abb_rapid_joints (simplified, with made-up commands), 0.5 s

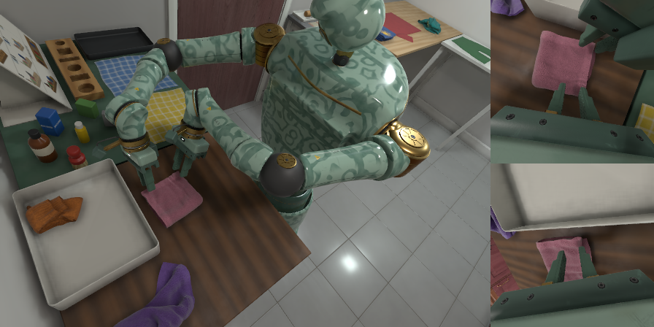R joints 84 37 -75 88 -118 90 17, 574 -129 66, 3 38 -92, 6 -92 -38, 26. L joints 99 -15 -97 78 106 -116 137, 477 -121 77, 36 17 -92, 10 -98 -15, 26. Torso joints 230. Base. Camera 714 263 716, -51 -37 -78, -76 62 21
T_ROB_R: MoveAbsJ [84.3,36.6,-74.5,87.6,-117.7,90.0,17.2], v10, fine, tool0;
T_ROB_R: g_MoveTo 25.6;
T_ROB_L: MoveAbsJ [99.3,-15.3,-97.4,78.2,106.4,-116.1,137.1], v10, fine, tool0;
T_ROB_L: g_MoveTo 26.3;
Set_torso [229.9];
Set_base [0.0,0.0,0.0];

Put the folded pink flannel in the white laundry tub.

T_ROB_R: MoveAbsJ [91.1,32.1,-79.3,86.3,-120.5,98.3,18.9], v60, fine, tool0;
T_ROB_L: MoveAbsJ [100.4,14.2,-88.8,107.2,110.2,-111.5,133.1], v300, fine, tool0;
Set_torso [228.7];
Set_base [0.0,-0.1,0.0];
